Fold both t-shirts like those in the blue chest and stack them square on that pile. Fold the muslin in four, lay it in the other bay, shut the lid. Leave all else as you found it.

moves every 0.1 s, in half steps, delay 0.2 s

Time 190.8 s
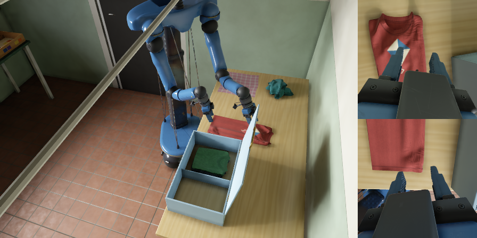C545 R533835581531595492486496401057e469820636 L599834563532590470437497422054e558802654

R495490510487496498500 L466486518506510500500
L489496505502502499503
hold
hold
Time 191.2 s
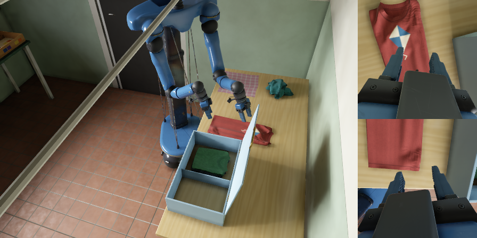C545 R531832584533593481490484402057e466822642 L590829569529591471430500429054e554806657

hold
hold
hold
hold
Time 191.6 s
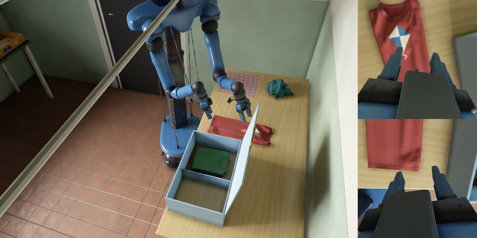C545 R531832583533593482490484402057e466822642 L590830568529591471430500429057e554806657

hold
R500492500e502492499 L500492500e500492500
R500478500e502478499 L500478500e500478500
R500462500e501464498 L500462500e502464499
R500450500e503458497 L499452502e501458498
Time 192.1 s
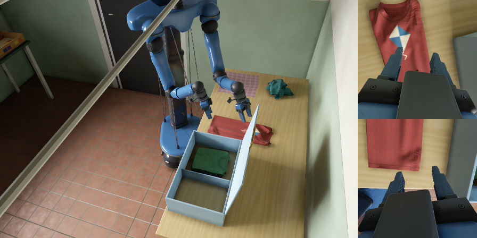C545 R531831583533593482490484402057e466822642 L590829568529591472430500428057e554805657

R501450502e505456496 L499450502e501456498
R500454500e501458498 L500454500e501458498
R500458500e502460499 L500458500e501458498
R500460500e500460500 L500460500e500460500
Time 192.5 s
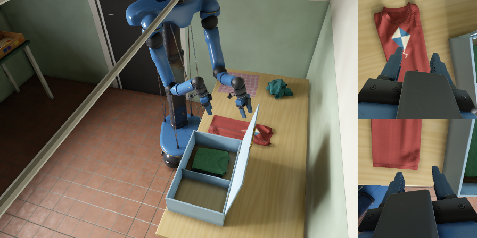C545 R531821583533593482490484402057e466813641 L590819568529591471430500428057e554796657

R500462500e500460500 L500460500e500460500
R498464501e498460501 L500462500e500460500
R499470502e495462504 L500470500e499462502
R501484502e495474506 L501484502e499474504
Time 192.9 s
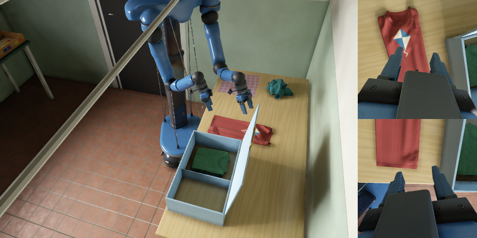C545 R532812583533593482490484402057e467804641 L590810568529591471430500428057e554787657

hold
L500500500
hold
hold
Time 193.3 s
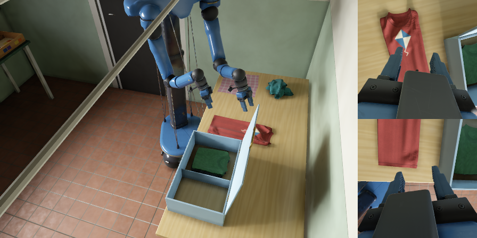C545 R531809584533593482490484402057e466798642 L590806569529591472430500428057e554782657

hold
B501497503
B503491509
B506482517
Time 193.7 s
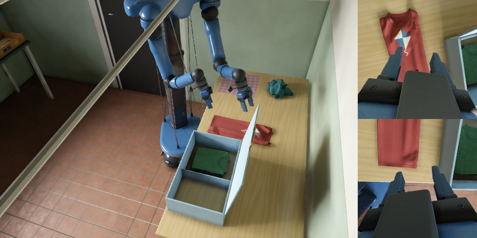C545 R532809583533593482490484402057e466798641 L590806568529591471430500428057e554782657

B510474525
B513466533
B516459540
B518453546
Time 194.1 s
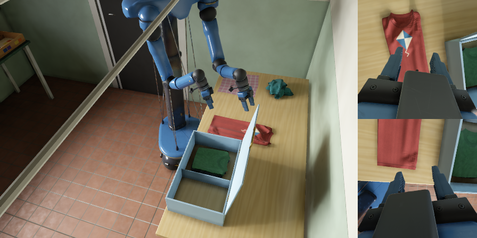C545 R533808581533593483495484401057e464798635 L592806569530591473434500425057e552782655

B521448552
B523445556
B524441559
B525439561
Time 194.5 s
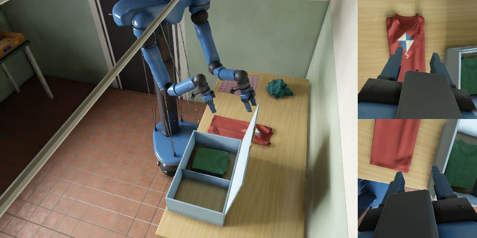C545 R536808570536593489510484402057e460798610 L597806568535591478447500415057e543782646

B526437563
B527437563
B526438562
R502500499 B524441560
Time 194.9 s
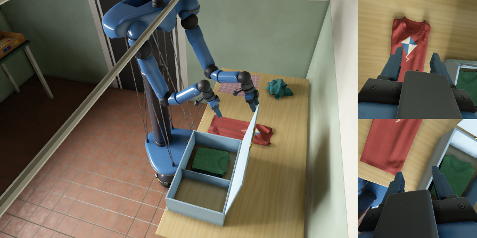C545 R542808561537593495527484405057e460798590 L602806568538591484461500408057e537782637

B523444557
B521447553
B519452548
B516458542
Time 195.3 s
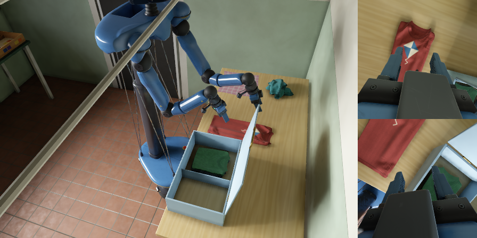C545 R551808551538593502544484412057e464798565 L608806569540591492479500402057e531782625

B514465535
B511472528
B507480521
B504488512
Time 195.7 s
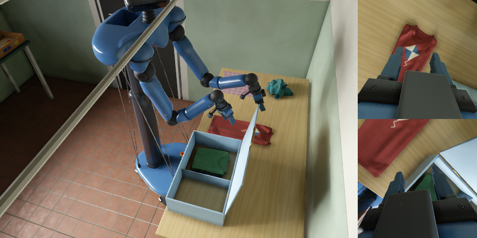C545 R558809545537593507555484418057e470798548 L613806571541591497492500400057e528782616

hold
hold
hold
hold
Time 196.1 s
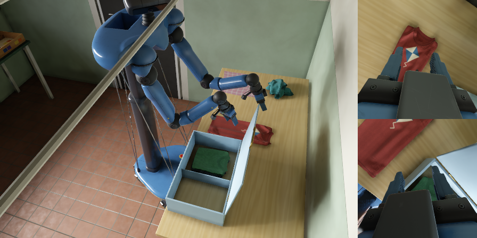C545 R561809543537593509559484421057e473798542 L614806572541591499497500400057e528782614

hold
hold
R505504509496496501500 L497504509502510501500
R511510524495494504503 L493510525505520503500
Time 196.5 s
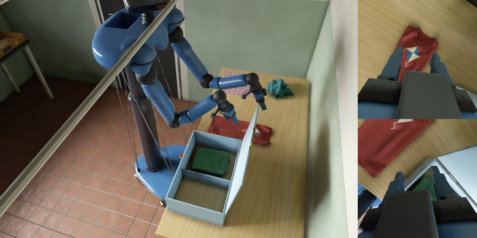C545 R561808544537593508559484421057e473798543 L614806572541591499497500400057e528782614

R515512531493492504500 L491514534505524503500
R515512531491492505500 L491514534507524504503
R515514529491492505500 L491516532507526504500
R514516527493490504500 L490518530507526504500
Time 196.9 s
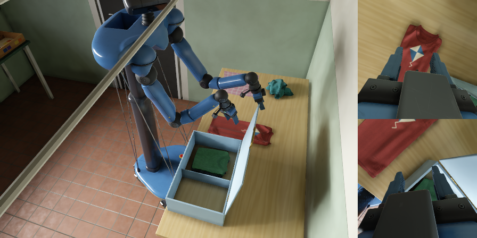C545 R563810548534594507562483424057e475798544 L613808576539592496484503401057e527784617

R514518527493490504500 L488520531507528504500
R514520527491490505503 L488520531507530504500
R514520527489488505500 L488524531508530506500
R516522525489488505500 L489524533510530505500
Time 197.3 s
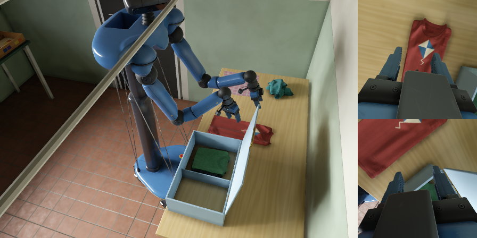C545 R567815555530595502569480430063e479796548 L610812584535594494461508408060e524788623

R514524521491490505500 L488526531509532503503
R513524517491490505503 L487528527509534503500
R510526512492488507500 L486530525510534505500
R509528508493488506500 L484532523510534505505
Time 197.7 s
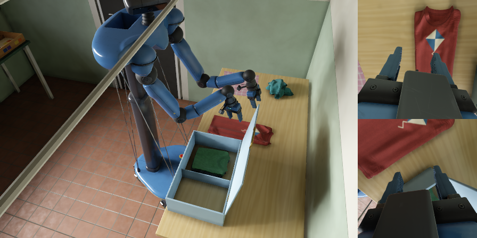C545 R570820560526597497575478438066e483794551 L608818591530595492440512421060e522790627

R508530506495492506500 L483532522508534506500
R508532506500492506500 L484532517508534506500
R508532506502492508500 L483534513510534505500
R507534504500492508500 L483534511510534505500
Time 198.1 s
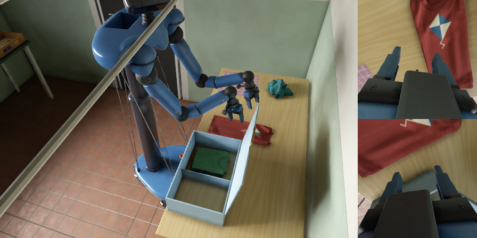C545 R572826561522597494580479445066e484793552 L605825595524597492423514438065e520792629

R507534502500492508500 L483534507508534506500
R507536502502492508500 L483536505506534507500
R507538502502494506500 L481538506506534507500
R507538504502494506500 L481540506506534507500
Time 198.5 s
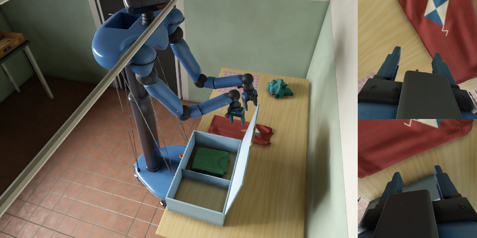C545 R574833562516599496585485450066e487792552 L601832598518598493409514462065e518793631

R507536502500492506500 L485540505506532507500
R504538501500492506500 L485540505506532507500
R506538500502494506500 L484538503506532505500
R506538500502494506500 L486538502506530505500
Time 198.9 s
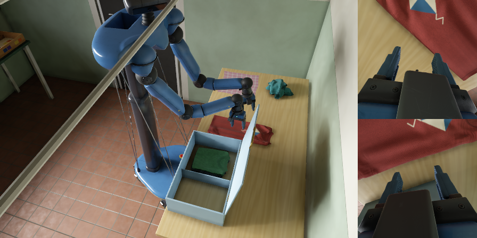C545 R575842563511599498588490454066e490790552 L597841599511599494401510487065e517794631

R504538501502494506500 L486540502506528507500
R504536501502494506500 L488538501506526507500
R506534498500494506500 L487536500506526505500
R506534498500494506500 L489536499503526503500
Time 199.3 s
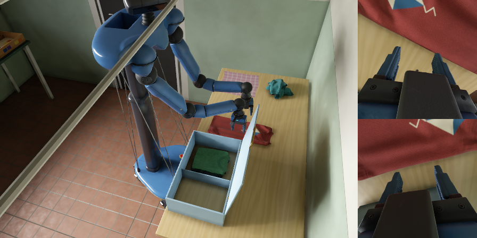C545 R577851563506600499591495459066e494787552 L594850600505600496401506511065e517794631

R504532499501494504500 L489534499504524505500
R502532499501496504500 L489534499504520505500
R500538500 L493540498502512501500
R502542499 L498544499
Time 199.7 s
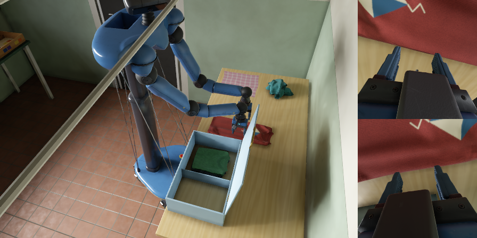C545 R578859563501600500593499463066e500783552 L592859600501600499405501531065e517793630

R500540500 L500538500
R501530502 L500530500
R501520502 L498520501
R500512500 L498512501
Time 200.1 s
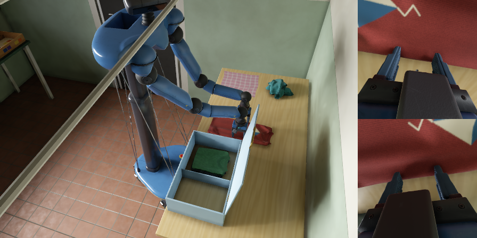C545 R578868563500600500593500464066e505779553 L591868599500600500407500536065e519792629

R498508499
hold
L500508500
hold
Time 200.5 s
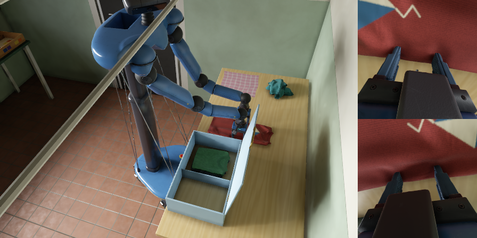C545 R578870563500600500593500464066e507776553 L591870599501600500407501536065e519792629

hold
hold
R498508501500498500490 L500508500501500502490
hold
L498508501500500500500
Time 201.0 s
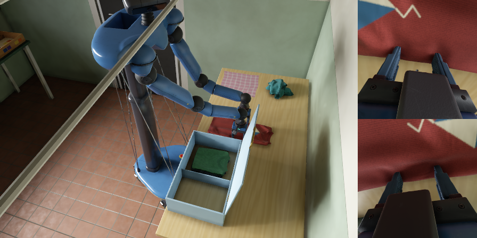C545 R578870563500600500593500464066e507777553 L591870599500600500407500536065e519792629

hold
hold
hold
R499508498500502500490 L500508500501500502490
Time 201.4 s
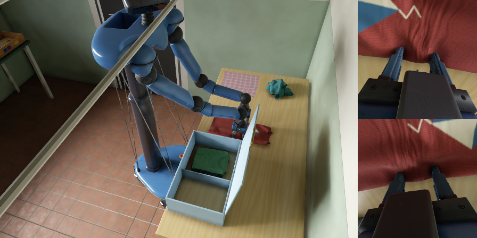C545 R578870563500600500593500464056e507777553 L591870599500600500407500536055e519792629

L500508500500500500490
L499508502500500500500
hold
R498508499498500501490 L501508502501500502490
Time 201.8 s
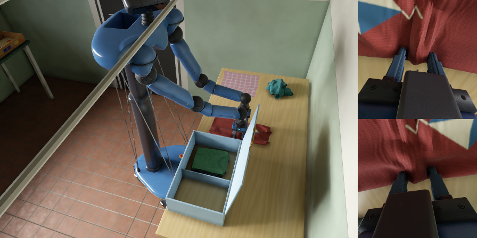C545 R578870563500600501593500464047e507777553 L591870599501600500407501536046e520792629

L498508501501500502490
L498508501500500500490
hold
hold
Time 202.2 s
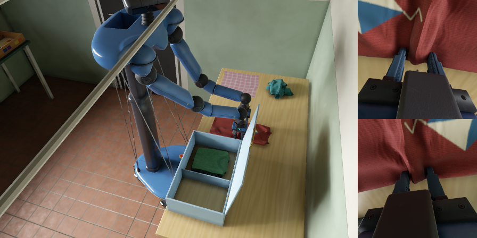C545 R578870563500600500593500464037e507777553 L591870599500600500407500536045e520792629

hold
R499508498501500502490 L501508502501500502490
L501508502501500502490
L499508502500500500490
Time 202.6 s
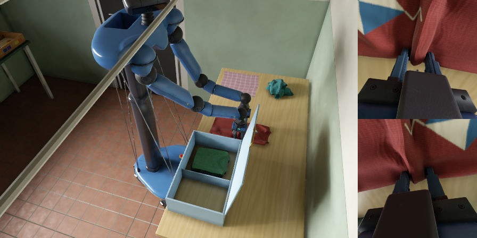C545 R578870563500600500593500464037e507777553 L591870599500600500407500536036e519792629

hold
hold
R498508499500500500500 L500508500
R498508499500500500490 L500508500501500502490
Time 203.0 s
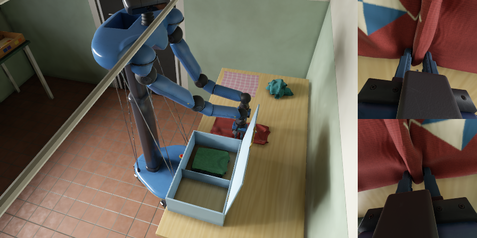C545 R578870563500600500593500464027e508776553 L591870599500600500407501536026e519792629

L500508500501500502490
hold
hold
R498508499500500500491 L498508501500498500492
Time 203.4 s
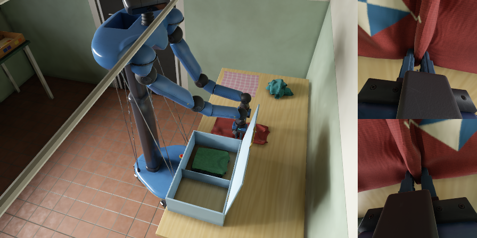C545 R578870563500600500593500464018e507776553 L591870599500600500407500536017e520792629

hold
hold
hold
R496508499501500502495 L499508502502500501495
R496508499501500502495 L499508502502500501495
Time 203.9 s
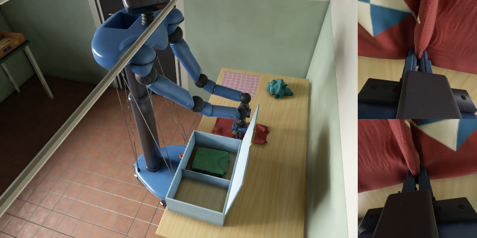C545 R578870563501600500593499464011e507777553 L591870599500600500407501536010e519792629

hold
hold
L498508501500500500500
hold
